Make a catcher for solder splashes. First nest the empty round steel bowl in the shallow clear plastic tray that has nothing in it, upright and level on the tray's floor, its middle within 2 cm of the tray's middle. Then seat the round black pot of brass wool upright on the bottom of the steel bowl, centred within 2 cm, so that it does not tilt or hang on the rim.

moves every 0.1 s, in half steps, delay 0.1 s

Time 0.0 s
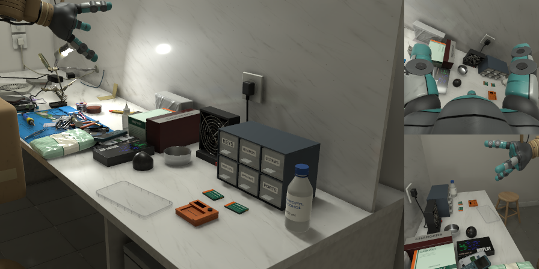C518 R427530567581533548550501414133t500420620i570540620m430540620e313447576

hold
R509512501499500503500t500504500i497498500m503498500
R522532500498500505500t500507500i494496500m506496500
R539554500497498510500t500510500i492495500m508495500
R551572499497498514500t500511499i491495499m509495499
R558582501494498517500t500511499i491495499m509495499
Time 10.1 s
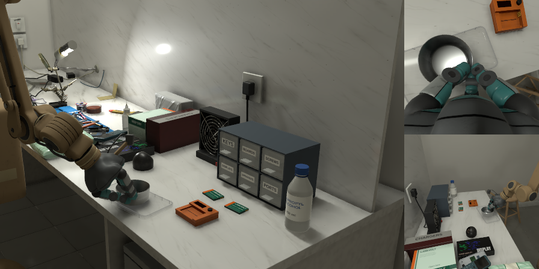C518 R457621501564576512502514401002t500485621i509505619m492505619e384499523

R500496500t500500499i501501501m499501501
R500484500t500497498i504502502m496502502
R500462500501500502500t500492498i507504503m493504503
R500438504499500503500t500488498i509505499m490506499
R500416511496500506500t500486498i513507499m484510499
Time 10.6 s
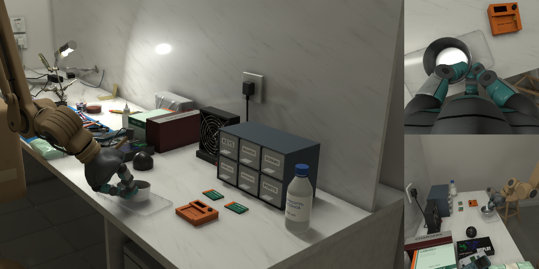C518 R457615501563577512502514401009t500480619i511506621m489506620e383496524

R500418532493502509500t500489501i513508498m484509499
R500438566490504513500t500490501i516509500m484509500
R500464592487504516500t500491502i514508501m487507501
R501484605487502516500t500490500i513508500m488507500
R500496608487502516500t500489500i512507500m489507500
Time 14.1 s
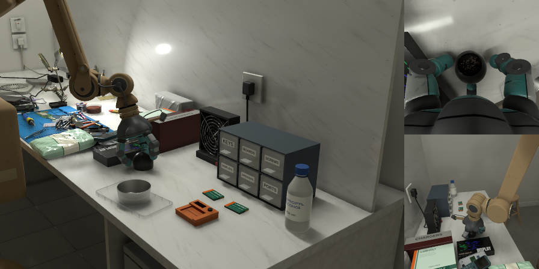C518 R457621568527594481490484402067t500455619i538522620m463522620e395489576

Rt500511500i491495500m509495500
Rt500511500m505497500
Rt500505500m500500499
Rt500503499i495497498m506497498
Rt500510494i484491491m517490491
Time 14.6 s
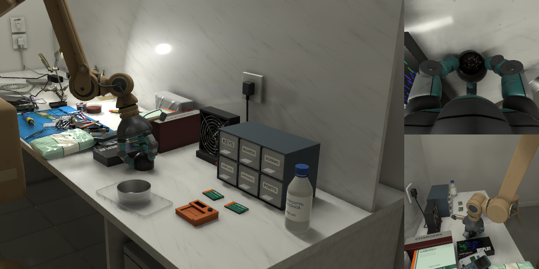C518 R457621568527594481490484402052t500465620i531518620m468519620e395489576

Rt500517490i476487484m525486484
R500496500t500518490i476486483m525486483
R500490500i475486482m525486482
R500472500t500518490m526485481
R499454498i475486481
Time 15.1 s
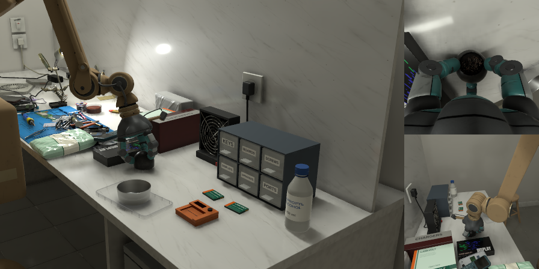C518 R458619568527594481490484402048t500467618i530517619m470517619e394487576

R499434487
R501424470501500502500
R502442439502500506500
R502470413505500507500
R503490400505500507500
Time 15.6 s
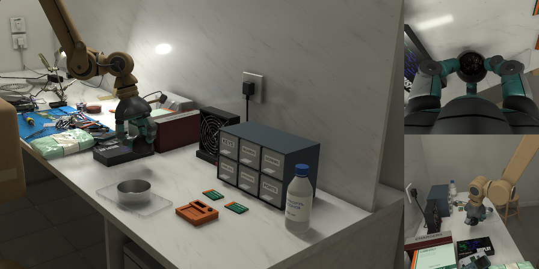C518 R458604556524596483490485402048t500467618i530517619m470517619e385476569

R503496398506500509500
R503498398506500509500
R505500397506500509500
R505502399507500512500
R503504400510500515500
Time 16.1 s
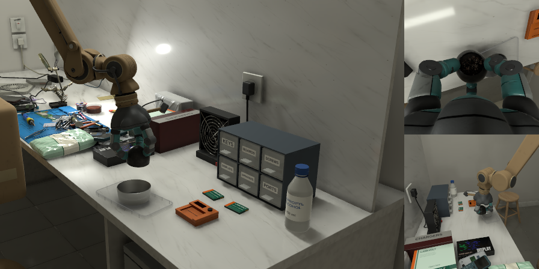C518 R459604529516598489491491401048t500467618i530517619m470517619e385479554

R503508409514500518500
R502512424513502521500
R503510447511500517500
R503506469507500512500i474486481
R500502485i474487481
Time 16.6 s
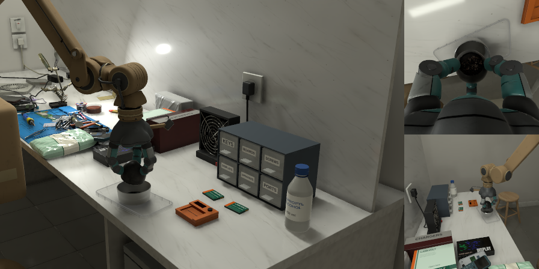C518 R459607512500600500492500400048t500467618i530517619m470517619e388487543

R499500496501500502500i474487481
Ri474487481
Ri474487481m527486480
Ri474487481m527486480
Ri474487481m527486480
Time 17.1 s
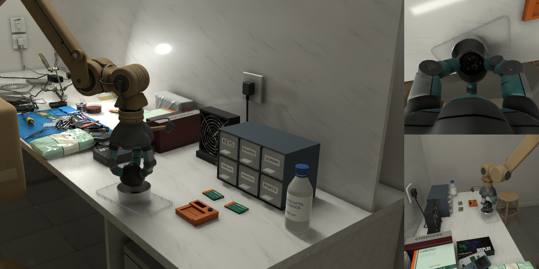C518 R459607511499600500492500400048t500467618i530517619m470517619e388488543

Ri474487481m527486480
Ri474487481m527486480
Ri474487481m527486480
Ri474487481m527486480
R500502500i474487481m527486480
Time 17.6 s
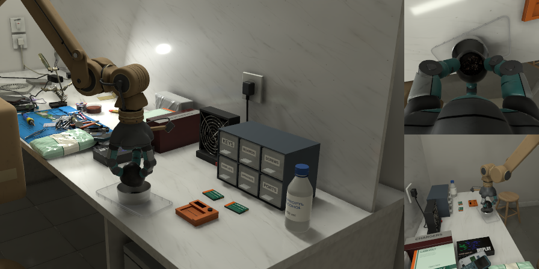C518 R459607511500600500492500400048t500467618i530517619m470517619e388488543

R500514500i474487481m527486480
R499528503i474487481m527486480
R497536503501500502500i474487481m527486480
R497536503i474487481m527486480
R499530503i474487481m527486480
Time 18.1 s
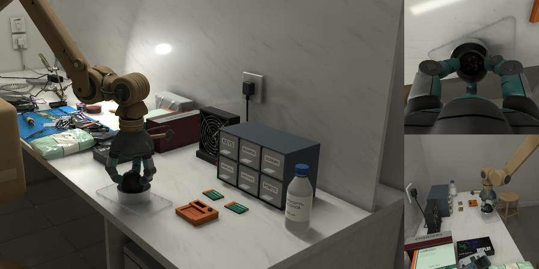C518 R459614512499600501492501400048t500467618i530517619m470517619e391492541

R499520503i474487481m527486480
Ri474487481m527486480
Ri474487481m527486480
Ri473487481m527486481
R500500500i473487481m527486481
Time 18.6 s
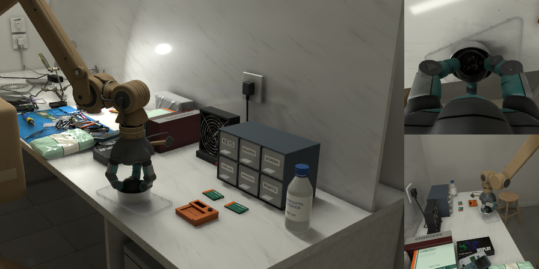C518 R459617512499600501492500400048t500467618i530517619m470517619e392494541

Rt500514494i479490487m522489487
Rt500505498i492496497m508496497
Rt500499500i499500500m501500500
R500498500i501500500m499500500
hold
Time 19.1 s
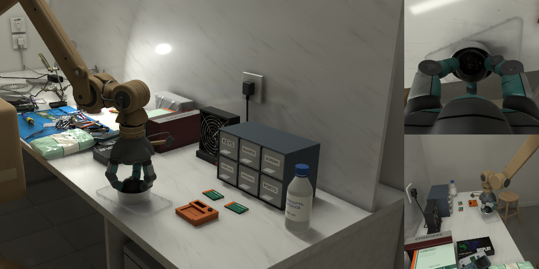C518 R459616512499600501492500400051t500465619i532518620m469518620e392494541

R500498500t500500499
Rt500497500i502501500m498501500
R500496500t500492500i506503499m494504499
R500492500t500489501i509505500m491505500
R497476499498500494500t500489501i510506500m490506500
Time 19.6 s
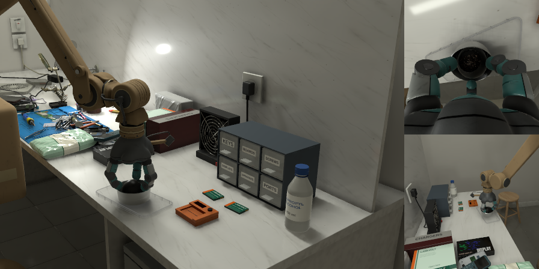C518 R459616512499600501492501400059t500460619i534520619m465520619e391494541

R497458499495500487500m493504500
R494442502492500480500
R491436504489500472500i502501500
R485442506488500468500t500499500
R481452507486500469500
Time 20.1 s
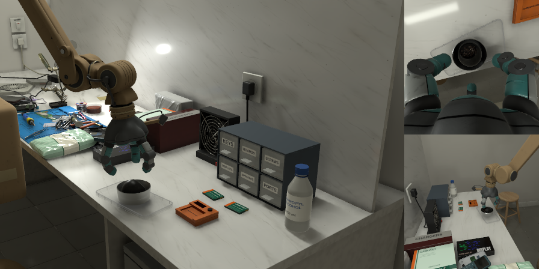C518 R457602513518598493491494401078t500451620i543525619m457525619e382479545

R478462509486500469500
R477466511486500469500
R476468510488500468500
R476468510488500468500
R478470509488502470500
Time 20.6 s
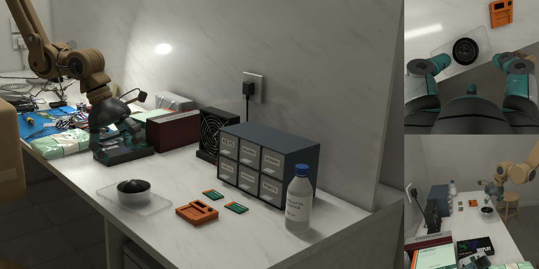C518 R451593515545587481488485402078t500451620i543525619m457525619e373469549

R480472510487502473500
R485480506490500480500
R491488504495500487500
R496494501
R500498500499500498500
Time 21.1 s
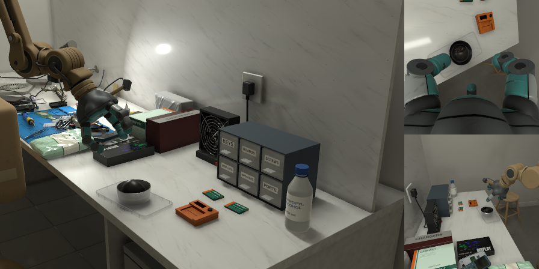C518 R448588517558578475485480403078t500451619i543525619m457525619e370466551

R500500500
hold
hold
hold
hold
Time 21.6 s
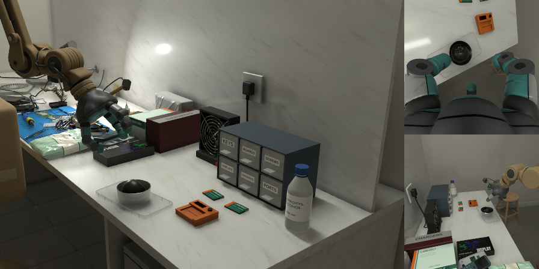C518 R448588517558578475485480403078t500451619i543525619m457525619e370466551

hold
hold
hold
hold
hold
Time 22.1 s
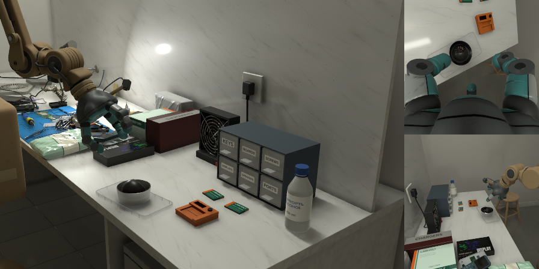C518 R448588517558578475485480403078t500451619i543525619m457525619e370466551

hold
hold
hold
hold
hold
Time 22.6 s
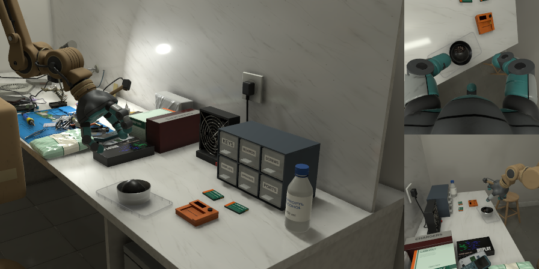C518 R448588517558578475485480403078t500451619i543525619m457525619e370466551

done
